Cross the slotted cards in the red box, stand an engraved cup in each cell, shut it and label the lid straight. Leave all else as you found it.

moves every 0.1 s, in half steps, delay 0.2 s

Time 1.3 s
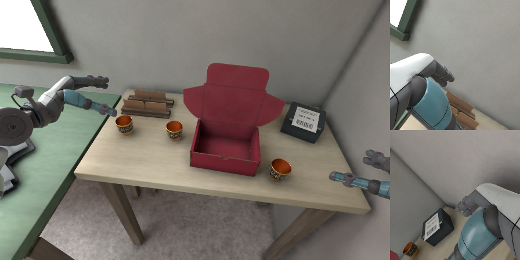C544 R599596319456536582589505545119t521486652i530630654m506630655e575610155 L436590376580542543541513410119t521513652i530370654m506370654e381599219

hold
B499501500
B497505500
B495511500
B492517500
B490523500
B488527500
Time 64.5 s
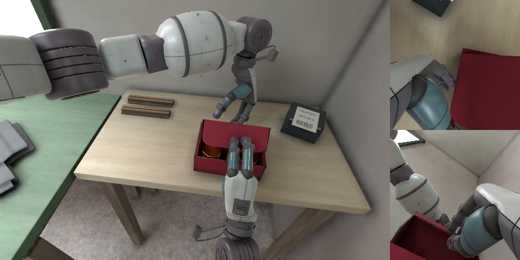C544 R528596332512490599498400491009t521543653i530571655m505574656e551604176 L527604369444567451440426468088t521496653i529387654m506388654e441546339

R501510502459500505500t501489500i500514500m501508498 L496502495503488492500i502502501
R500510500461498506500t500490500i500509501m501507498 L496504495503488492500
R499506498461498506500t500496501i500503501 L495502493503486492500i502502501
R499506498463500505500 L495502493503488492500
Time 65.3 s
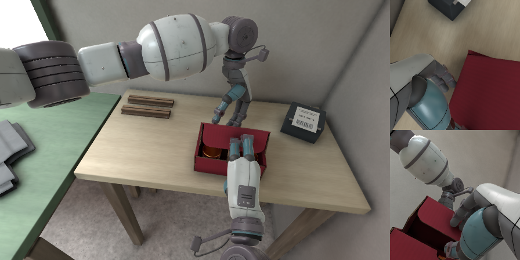C544 R528601331511539591505408539034t522532654i530586655m506586653e537607159 L526605368459574447439435455087t521496653i530388655m506388654e428553341

Li500503500
hold
Ri499499500m499499501 L499502498499500498500
R501506502498500501500 L497502499500496496500
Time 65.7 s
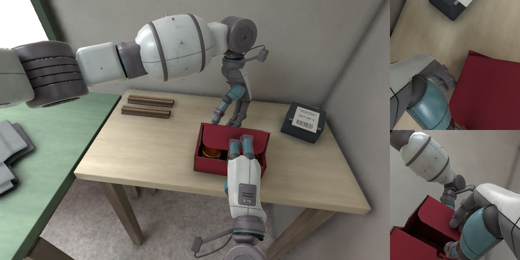C544 R528601331511542590505409542031t522532654i530583654m506584654e526610158 L526605367460575447439435454087t521496653i530388655m506388654e427553342

R500512500496500500500 L497504497503490492500
R502518499496500500500i500501501 L495504493509488490500
R499522498496500500500m500501501 L494504492510490487500i500501500
R499526498i501503501e540486497 L494506492508492488500
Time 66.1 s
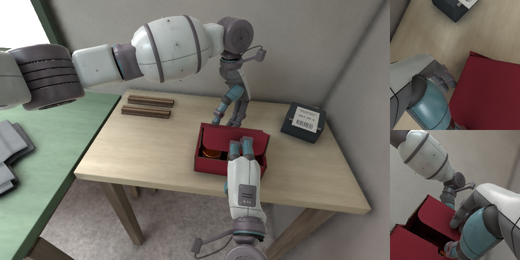C544 R528602330511544589505410544029t522532653i529581654m505582654e523611157 L526606367465577446439438451087t521496653i530389655m506388654e424555342

R500528496503502501500m501502501e588468496 L495508493506492489500t501500501
R504526494506502499500i501504500 L498506495507494490500
R501520493508500499500 L498506495506496493500
R499512494506498499500i500503500m500501500 L496504495504498494500t502500500i500500499
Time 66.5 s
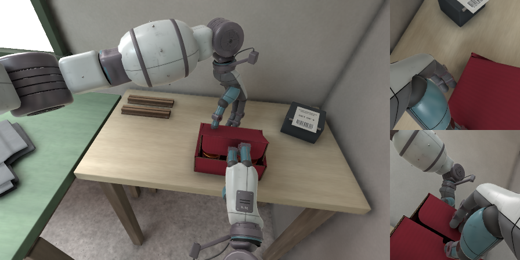C544 R528607329511544589505410544030t522532653i530582655m506584655e531608156 L526607366474582449438446444087t521496653i530389655m506388654e416559342

R499508494504500500500 L497504497502498495500t502501500
R499502494 L498504496503498497500t501498500i500503500m500502500
R499500494502500499500 Lt501494500m500503500
R499496494m500500499 Lt501495500i500504501
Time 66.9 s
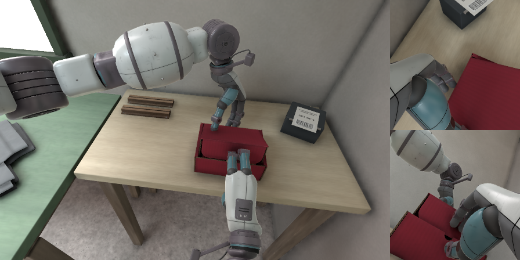C544 R528609327511540591505408540031t522532653i530584654m506584655e542603156 L525607366478584451437449442087t521496654i530390654m506388654e413561341

R500496496 L499506498t501497500m500502500
Ri500499500
Lt500498500i500502500
Lt500498500
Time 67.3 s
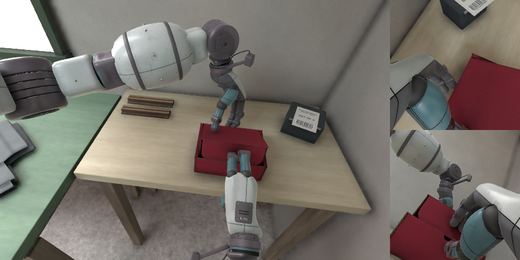C544 R528609326511540591504408540032t522532653i530585655m506584654e543602155 L525607365478584451437450441084t521495653i530392655m506391654e412562341

Ri500499500 Lt500499500i500501500
R499500498 L499504498503498497500
R500500489 L496506495506496493500
R497498479 L491508491508492492500
R494496468 L491508491510492489500
R495494465t500502500i500499500m500499500 L493508490513494485500
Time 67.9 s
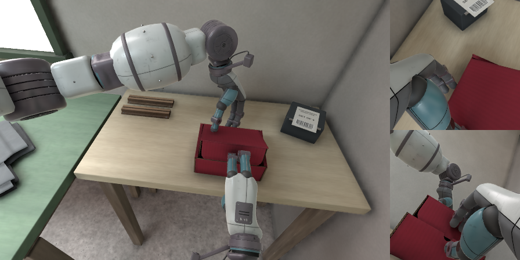C544 R528609325511540591504408540031t522532653i530584655m506584654e543602154 L525607365481585452436452440085t521496653i530392655m506391654e411563341

R505486478501502497500t500505500i500495500m500496500 L492512492514496483500i500496500m500497500
R521474497501504497500 L493512494516498482500i500501500m499500500
R542460516498508501500i500496500m500496500e473514503 L494514496514500483500i500497500m500498500
R564448526496508506500t500503499m499500500e457528512 L494512496512500484500t500501500m500498500
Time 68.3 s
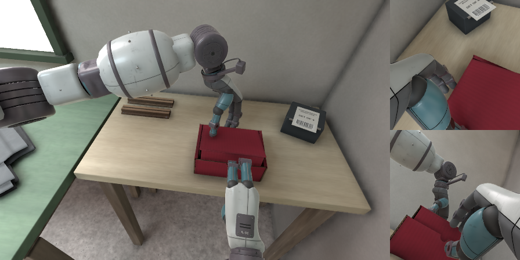C544 R527607319512539591504408539028t522534653i530582655m506583654e543599149 L525608364490590458435462434084t521496653i530392655m506391654e403567339

R582448536498508516500t500508498i500496499m500498500e459534527 L494510496510500487500
R592462540501506526500t499500500i499500500m500501500e476532539 L495512498509500490500m500499500
R597474547503504531500t500502500i500498500m500499500e505520550 L497506499508502492500t499500500
R599490550504500533500t500496501i500502500m500499500e526510554 L496510500508502492500
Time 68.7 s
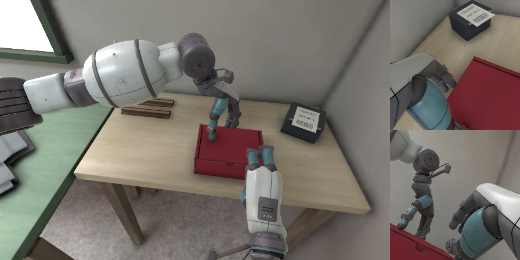C544 R539598324514542590510409541018t522540653i530578654m506580654e537603151 L524610363500594466432475431087t522496653i530389655m506388654e395571337

R600502554504498533500i500501500e523512562
R599510556503496531500e495526572
R591516556502496525500e449548586 L498506501t497498500
R580522552503494516500e433552595 L498498501503500497500
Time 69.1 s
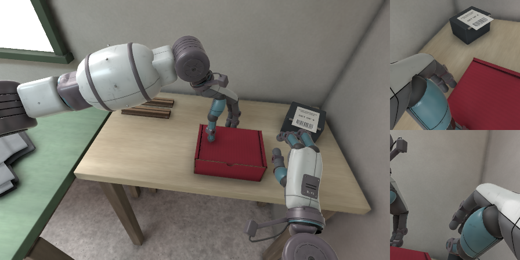C544 R559595334504542591531413539019t522539653i530578654m506579654e540607163 L524610363504595470430481431088t523497653i530389655m506388654e392572336

R577530551500494511500e447540602 L499484503505502496500t498495500i500502500m500503500
R582532557501492502500e471524611 L501464506505504498500t499492500i500506500m500507500
R584538561499492492500e492510615 L505452507509508496500t500490500i500509500m500510500
R579544559496492482500 L511462504517514495500t500489500i500510500m500511500
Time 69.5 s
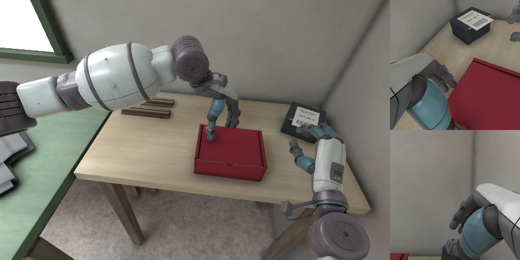C544 R576599345494540591541418539020t522538653i530578654m506578654e529616182 L524609363504595470430482431086t521495653i530389655m506389654e392573336

R563538549497492477500 L512476501524520494500t500489500i500511500m500511500
R539522533496496480500 L513478501528522494500t500490500i500511500m500511500e490484511
R520512515496498486500 L512480501528524494500t500491500i500511500m500511500
R506506504 L511480500527524492500t500491500i500511500m500510500
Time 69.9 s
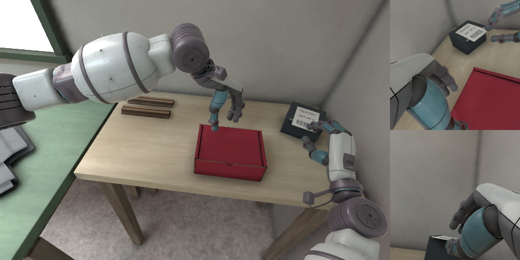C544 R592607357491542591529414542020t522538653i530578654m506578654e528617205 L526601365505598481423492437061t521483653i530401655m506402655e391569338

L513482499529524491500t500491500i500511500m500510500
L513482501529524491500t500491500i500506500m500505500
L513482501528526494500t501500500i500502500m500501500
L512484501528526494500t500497499i500505499m500503499
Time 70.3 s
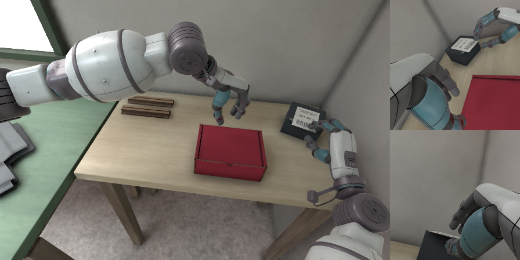C544 R594608359493543590524413544020t522538653i530578654m506578654e530616208 L528597366508600500413507451036t521471653i530415655m506415655e389567340

L512484501527524492500t500501500i500502500m500501500
L510484502527522492500t500496500i500501500m500502500
L509488500524520494500t500500501i501500500m500499500
L507492501515514495500t500492498i500505498m500503499
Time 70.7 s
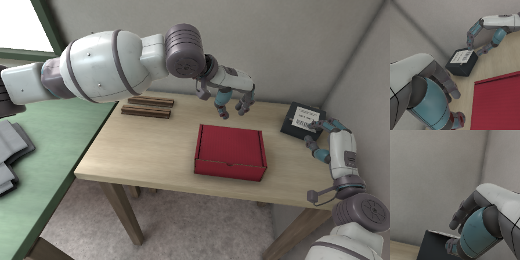C544 R594609359493543590524413544020t522538653i530578654m506578654e530616208 L531593367514597519407519470028t522468653i530421654m506419654e386565341

L504496500509508496500t500499500i500499500m500501500
L503498501504504498500t500498500i499500500m500500501
Lt500495499i500502500m500501500
Lt500500501i500499500m500500501
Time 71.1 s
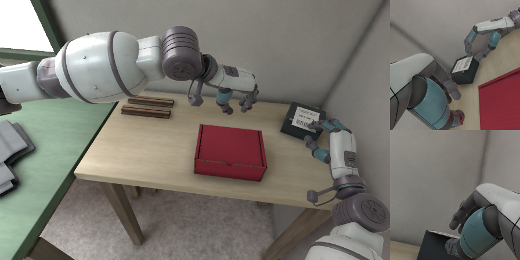C544 R594608359493543590524413544020t522538653i530578654m506578654e530616208 L533591368520594529405526483021t522463652i530423654m506420654e384564341

Lm500500499
R501500502 Lt500503501m500499500
R501502506 Lt500501500
R498502514
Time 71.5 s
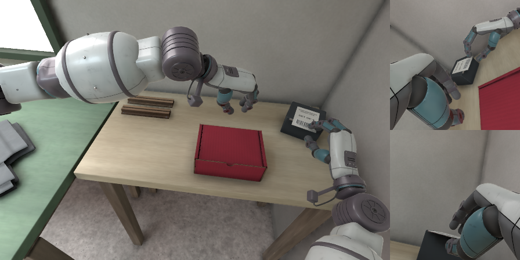C544 R594609359493543590524413544020t522538653i530578654m506578654e530616208 L533591368520593529405526484022t522463653i530421654m506420655e384564341

R498502525
R497500532
R498502534
R496500530500502500500t500503500i500498500m500498500
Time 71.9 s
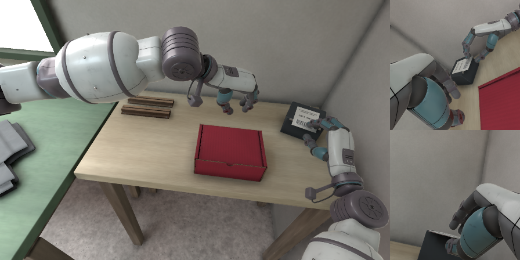C544 R594609362493543590524413544020t522538653i530578654m506578654e530616211 L533591368520593529405526484024t521464653i530420654m506419654e384564341

R498500521t500505500i500496500m500496500
R498500510i500496500m500496500
Rt500505500i500496500m500496500
Rt500504500i500496500m500496500
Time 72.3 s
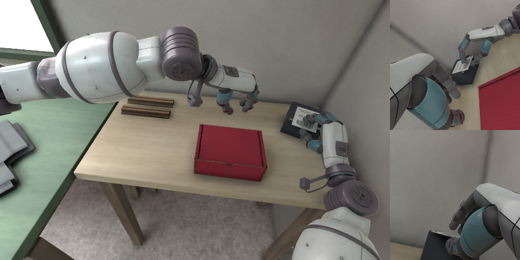C544 R594609368494543590524413544016t522540653i530576654m506576654e530616216 L533591368520593529405526484024t521464653i530420654m506419654e384564341

R500500500t499504500i500495500m500496500
Rt499504500i500495500m500496500
Rt500504500i500495500m500501500
Rt500505500i500495500m500501500
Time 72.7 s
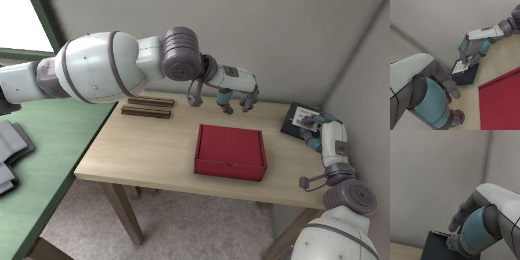C544 R594609368494543590524413544006t522545653i530571655m506572654e530615217 L533591368520593529405526484024t521464653i530420654m506419654e384564341

Rt500503499i500499499m500498499
R501498502t501506497i500497498m500496499
R501492502t501510496i500494497m500494498
R500484500
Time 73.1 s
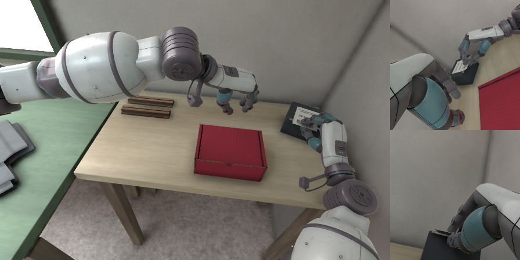C544 R594609368494543590524413543001t521549654i530567655m506572654e530615217 L533591368520593529405526484024t521464653i530420654m506419654e384564341

R500472500
R501456502i500493497
R502434505i500495498e550482480
R502414505e566474475
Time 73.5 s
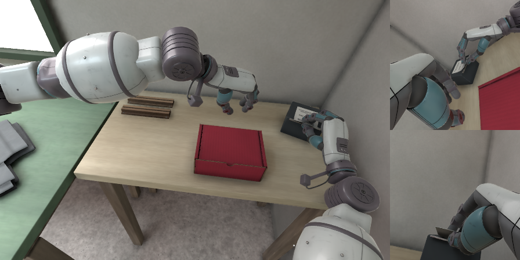C544 R594606369494544590524413544000t521549653i530566654m506568653e532615216 L533591368520594529405526484024t521464653i530420654m506419654e384564341

R497408497500500500500t504516495e571470468
R482434484498498501500t502511497i499496499m500498500e564474452
R462454469498496501500t502510497e553478433
R441474450498494501500i500494498e533486417
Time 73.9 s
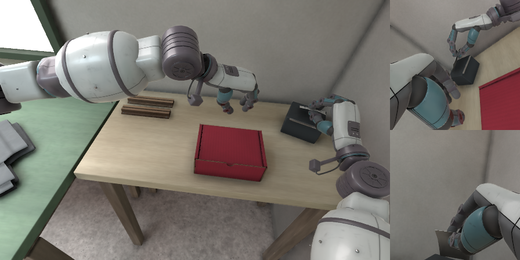C544 R594591370494544590524414544000t520548653i530564653m506567653e543610211 L533591368520593529405526484024t521464653i530420654m506419654e384564341

R421486436498492501500i500494498m500497499
R410494431500488500500
R405496435502484499500
R402500443503482501500
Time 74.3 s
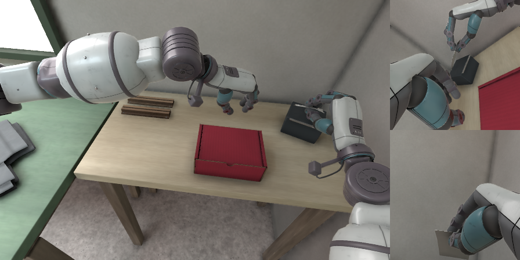C544 R583585361491546588523415547000t520548653i530563653m506567653e553606194 L533591368520594529405526484024t521464653i530420654m506419654e384564341

R400500452503480501500
R397502460502478499500
R394504473502476499500e459516481
R392508484503474501500e463516495
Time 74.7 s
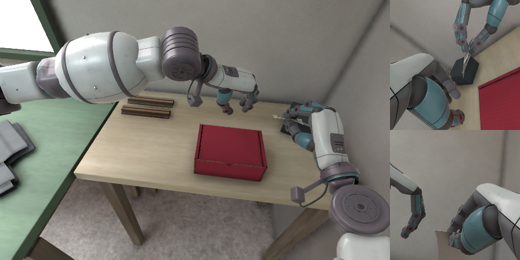C544 R562585348481545587518414548000t520548653i530563653m505567653e545609182 L533591368520594529405526484024t521464653i530420654m506419654e384564341

R395512496503474501500
R409514503501478502500
R435510507500484500500
R461504506500488500500t501510497
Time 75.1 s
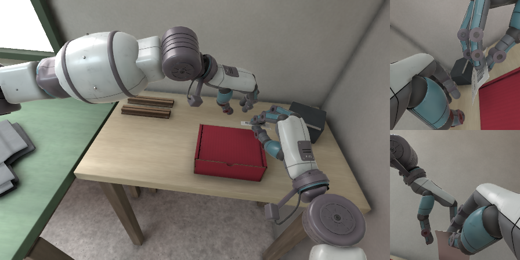C544 R539586344467544583510414549000t520548653i530563653m505567653e538612179 L533591367520593529405526484024t521464653i530420654m506419654e384564341

R484502503
hold
hold
hold
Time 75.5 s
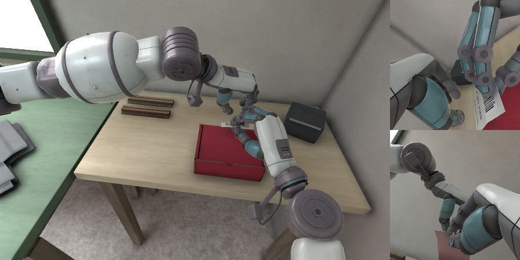C544 R529587344460544580506414550000t520548653i530563653m505567653e535613181 L533591368520593529405526484024t521464653i530420654m506419654e384564341

R502506499500502504500 L499504498
R501516497501504508500 L498510495
R502530495502506514500 L495518489499500498500
R501538493503508516500 L494522485
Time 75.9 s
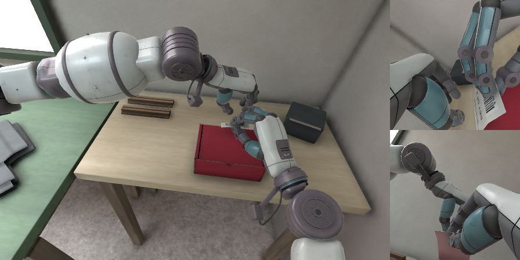C544 R530588344460543581507414550000t520548653i530563653m505567653e535614181 L533591368520593529405526484024t521464653i530420654m506419654e384564341

R500542489501506513500 L492526486497498499500
R499542487501504506500 L493530484497498499500e490514491
R501540487 L495532483
R501538488t500509497i500494497 L495530485499500498500
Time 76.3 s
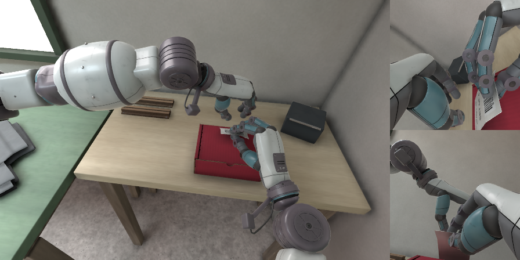C544 R530595343459538583517414548000t520548653i530563653m505566653e521618180 L532596365521594528405526483024t521464653i530420654m506419654e383567339

R500528491 L496528486
R499520494t500507498i500496498 L496528491
Rt500503500i500499500m500499500 L499522494
Rt501500500i500501501m500501500 L501512497
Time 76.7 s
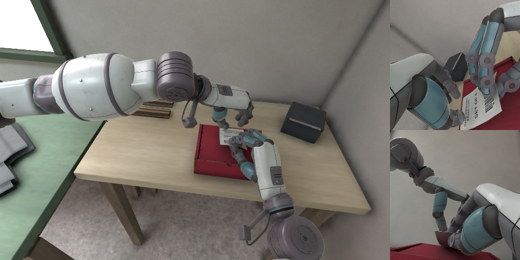C544 R530602340459538583518414548000t520548653i530562653m505567653e513620179 L531602362522594527405527482024t521464653i530420654m506419654e380571337

Rt500499500 L501510497498500501500
R500498500i500501500m500501500e512496497
R500496500t500499500i500502500m500502500
R501496497t501497500i500504500m500504500 Lt502502500
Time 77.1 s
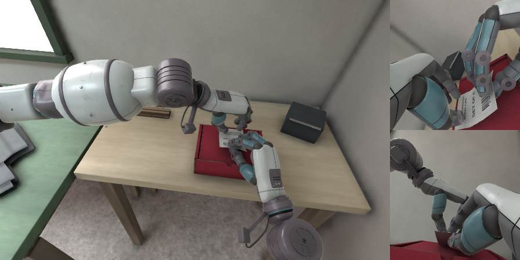C544 R530603340459538583518414548000t519546654i530564654m505567653e513620179 L530604361522594527405527482023t520463653i530420654m506419654e380572336

R501498493t502494499i500507500m500506500 Lt503502500
R501496493t503495499i500507501m500505501
R501498493t503496499i500506501 Lt502503501
R501500493t503498500i500504501 Lt500504501
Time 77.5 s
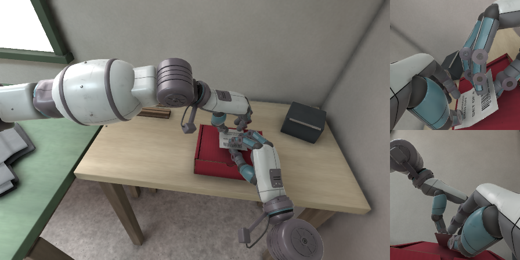C544 R530603339459538583518414548006t519543653i530568653m505571653e514619178 L530604360521594527405527482022t521462652i530420654m506419654e380572336

R501500493 Lt499505502
R501498493t504502500
R503498492
R502498490t504503499 Lt498506501
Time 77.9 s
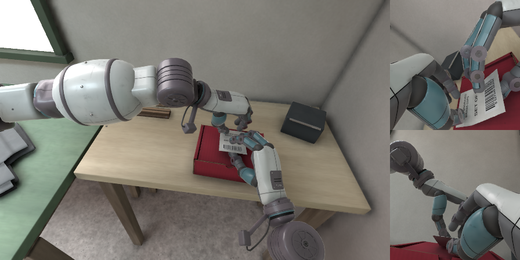C544 R530603338460538583518414548016t520538653i530574654m505574654e514619177 L530604360521594527405527482022t524462652i530420654m506419654e380572336

R502498490t503503499m500501500 Lt497506501
R500498491t502504500 Lt497507501
R502500495 Lt497506501
hold
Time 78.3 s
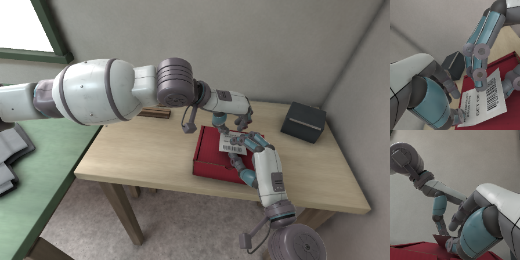C544 R530603337460538583518414548014t522539653i530574654m505574654e513619175 L531604360521594527405527482023t523463653i530420654m506419654e381572336

hold
Rt499501500 L499508503
R500500500
hold
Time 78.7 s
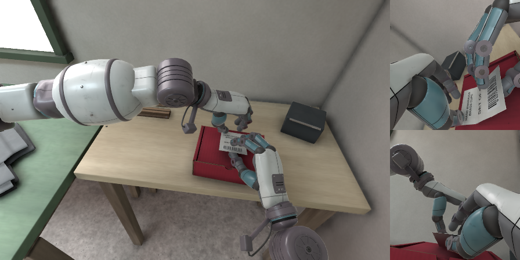C544 R530603336460538583518414548012t524542653i530574654m505575654e513619175 L531604360521594527405527482024t521464653i530420654m506419654e381572336

Rt498500500 Lt500506501
R501500497
R500500496
R502500495t498500499
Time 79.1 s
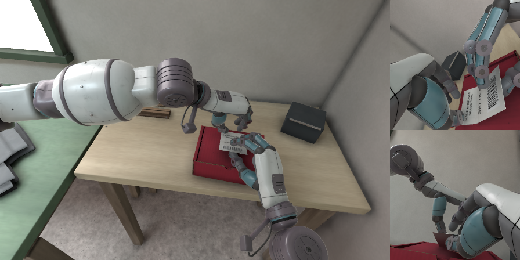C544 R530602336459538583518414548012t523542653i530574654m505575654e513619175 L530604360521594527405527482024t521464653i530420654m506419654e380572336

R502500495
R501500493
R503500492
hold
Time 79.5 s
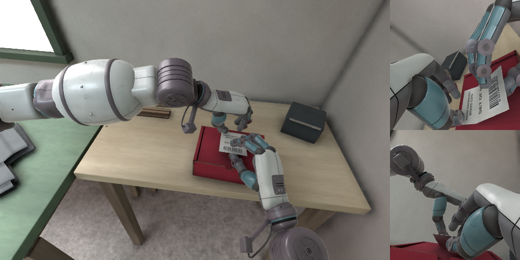C544 R530603335460538583518414548014t521540653i530574654m505575654e513619174 L530604360521594527405527482024t521464653i530420654m506419654e380572336

R502498495t501502499
Rt501502500
Rt501500500
hold
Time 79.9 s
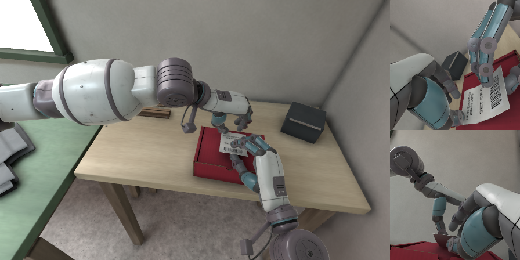C544 R530602334460538583518414548013t521541653i530574654m505575654e513619173 L530604360521594527405527482024t522464653i530420654m506419654e380572336

Rt500499500
hold
hold
R501502502
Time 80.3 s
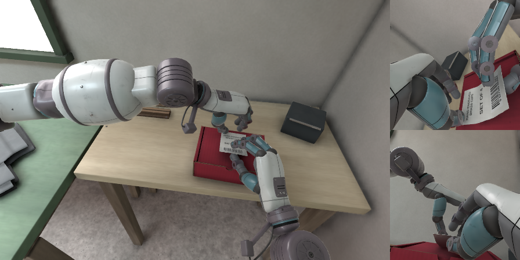C544 R530602334460538583518414548013t521541653i530574654m505575654e513618173 L530604360521594527405527482024t522464653i530420654m506419654e380572336

Lt499506502
hold
hold
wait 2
R500500496
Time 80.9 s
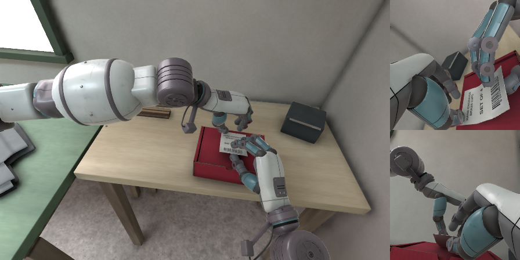C544 R530603334459538583518414548013t521541653i530574654m505575654e513618173 L530604360521594527405527482024t522464654i530420654m506419654e380572336

R500498485t500498500i500503500m500502500 L499508503t498506500
R498494466t500494500i500507500m500506500 L504496500
R494490448t500492500i500508500m500508500 L515484495500502500500
R488482429e484482430 L541482480502506499500t499503500
R482478416e480476419 L562492466502510499500t501497499
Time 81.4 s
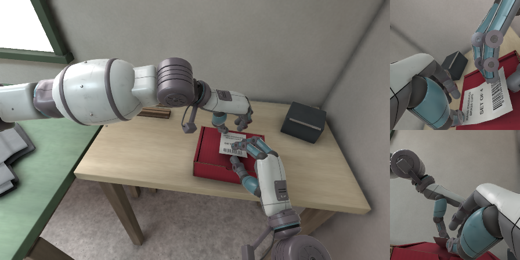C544 R530602331460538583518414548018t521539653i530577654m505577654e512618170 L531604360521594527405526482026t521466654i530420654m506419654e381572336

R483478411 L551510471t501495499
R483478418 L526520489
R484482439 L505520498t501498500
R487488462 L498508501
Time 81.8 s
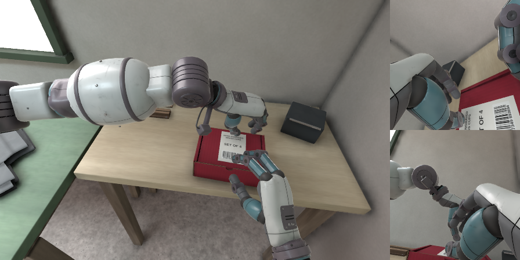C544 R527598314460538583518414548029t521533653i530583654m505583654e507613154 L541602355523594526405527487027t521467653i530420654m506419654e390572337

R495496483 L498490496
L497480488497502499500
L494482466495502498500
L489496450491500500500
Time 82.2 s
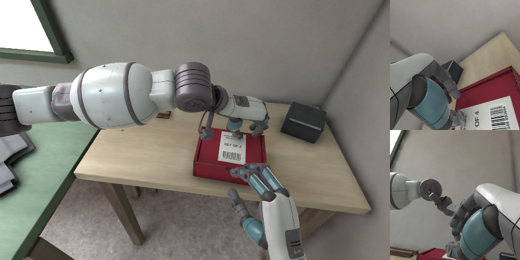C544 R525595305460538583518414548029t521533653i530583654m505583654e503610145 L541604355523594526405527487024t521464653i530420654m506419654e390573336

L492514458493500499500
L497520479
L498522495
L500506500e497496503
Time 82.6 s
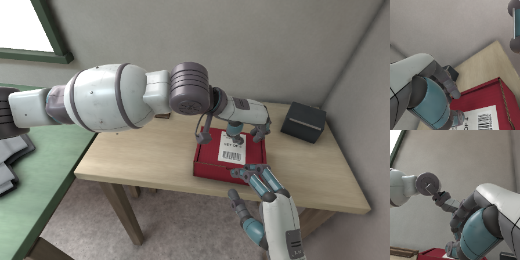C544 R525595305459538583518414548029t521533653i530583654m505583654e502610146 L540602347524595522405527486024t521464653i530420654m506419654e389575335

L495490502
L486478504
L466482506
L449496509
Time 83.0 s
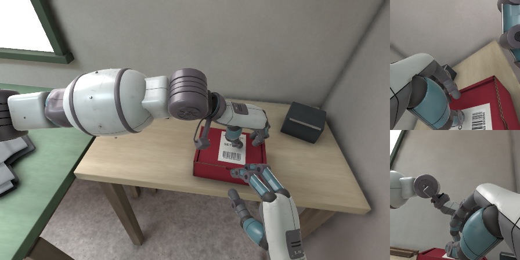C544 R525595305459538583518414548029t521533653i530583654m505583654e502610146 L539604346524595522405527486024t522464653i530420654m506419654e388575335

L458514508
L479522503
L498518501
L503506501
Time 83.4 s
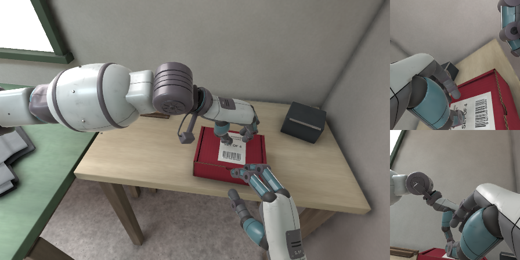C544 R525595305459538583518414548029t521533653i530583654m505583654e503610146 L531603347524595522405528486024t522464653i530420654m506419654e380574335

L500490496498500501500
R500500500 L496478486
L492482466495500498500
L490496448490500498500
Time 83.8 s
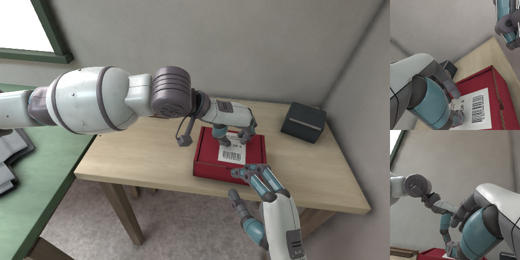C544 R525595305459538583518414548029t521533653i530583654m505583654e503610146 L531604347524595521405527486024t521464653i530420654m506419654e379574334

L492514458
L496522480
L498520496
L500508500
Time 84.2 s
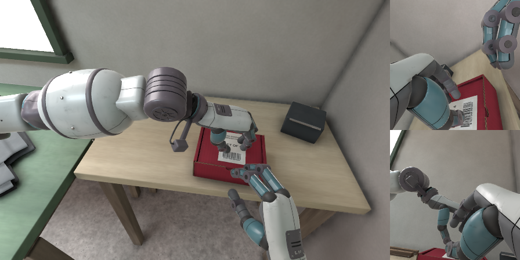C544 R525595305459538583518414548029t521533653i530583654m505583654e503610146 L529603339525595517405528485024t521464653i530420654m506419654e378577332

L506488499e506490508
L514478496
L534480494
L551496491
